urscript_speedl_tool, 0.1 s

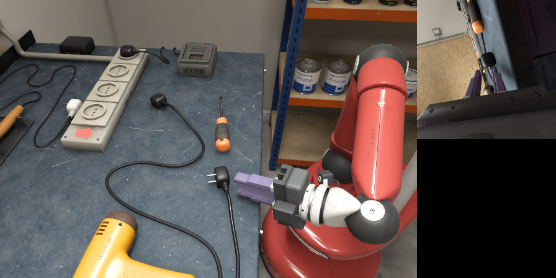R 54 500 388, -85 21 48, 18 98 -10, 23. Camera 1386, -2 70 72, 100 2 0

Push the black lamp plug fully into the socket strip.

speedl(in_tool([-0.035, 0.008, 0.055, 0.00, 0.00, 0.00]), a=5)
rq_move(201)
